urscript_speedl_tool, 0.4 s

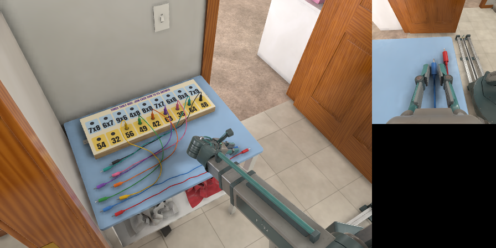R 228 1011 685, 72 58 39, 48 0 -88, 21. Base. Camera 1030, 2 78 63, 100 -2 0

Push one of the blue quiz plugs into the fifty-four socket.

speedl(in_tool([-0.001, 0.000, 0.001, 0.00, 0.00, 0.00]), a=5)
rq_move(226)
set_base([0.000, 0.000, 0.000])
